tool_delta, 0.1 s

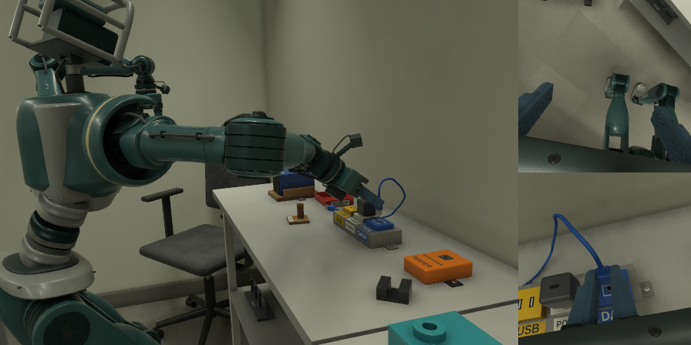R 248 268 936, 77 61 19, 25 -1 -97, 14. L -363 121 1394, 0 100 0, 68 0 -74, 110. Base. Camera 364, -1 20 98, 100 6 0

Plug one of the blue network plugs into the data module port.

R500500500500500500492
